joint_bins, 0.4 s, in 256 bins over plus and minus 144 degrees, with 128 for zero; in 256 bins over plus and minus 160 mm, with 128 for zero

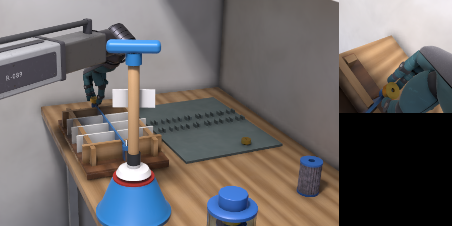R joints -37 89 138 36 -81 -80, 489 465 91, 1 -1 -100, -40 92 -1, 23, tips 15 27 123, 24 65 123, 6 64 123, -8 31 78, -18 32 70. Torso joints 622. Base. Camera 180 -1125 683, 30 88 -37, 95 -32 2

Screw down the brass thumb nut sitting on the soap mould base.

128 128 118 127 131 132 13 130 144 123 127 123 127 128 123 126 128 127 126 129 127 125 128 128 128 128
